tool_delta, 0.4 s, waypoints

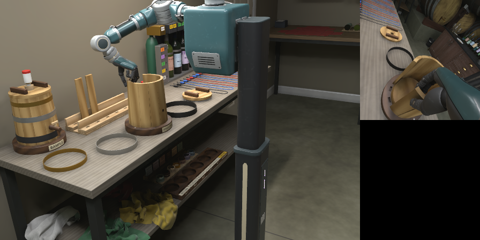R -246 466 1621, 0 100 6, 96 -2 27, 8, tips 20 31 126, 24 57 126, 7 51 122, -10 43 56, -22 42 50. Base. Camera 676, -2 37 93, 100 4 0

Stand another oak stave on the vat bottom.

R502500476499500500508t499495499i500507500m500508501r500500501l500499501 B499501500
